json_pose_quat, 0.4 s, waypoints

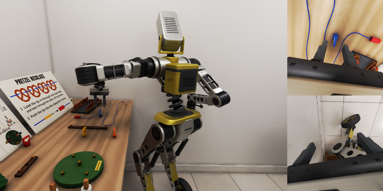R 80 -302 661, 0 -2 -100, -96 30 0, 110. L 244 383 860, 0 0 -100, 45 89 0, 40. Base. Camera -709 678 1208, 80 -53 -27, -54 -84 4
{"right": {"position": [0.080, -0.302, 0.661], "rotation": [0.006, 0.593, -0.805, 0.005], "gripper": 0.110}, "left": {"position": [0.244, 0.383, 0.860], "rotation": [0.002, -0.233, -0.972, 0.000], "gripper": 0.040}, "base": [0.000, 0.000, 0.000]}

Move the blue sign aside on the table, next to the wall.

{"right": {"position": [0.080, -0.303, 0.661]}, "left": {"position": [0.243, 0.383, 0.815], "rotation": [0.001, -0.233, -0.972, 0.000], "gripper": 0.029}}
